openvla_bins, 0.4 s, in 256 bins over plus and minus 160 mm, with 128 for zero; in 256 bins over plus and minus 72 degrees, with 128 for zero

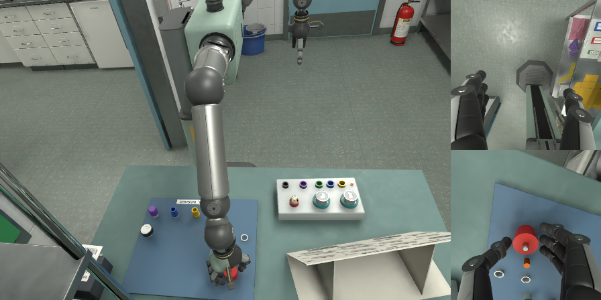R 15 369 915, 13 69 72, -96 27 -9, 48, tips 0 -34 145, 23 31 147, 0 31 147, -23 31 147. L 339 -449 1383, 12 69 71, -14 72 -68, 126, tips 0 76 145, 23 -74 147, 0 -74 147, -23 -74 147. Base. Camera 945, -12 -69 -71

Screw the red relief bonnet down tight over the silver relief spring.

128 128 128 128 128 128 68 128 132 128 128 123 128 128 123 128 128 123 128 128 128 128 128 128 128 255 128 128 128 128 128 128 128 128 128 128 128 128 128 128 128
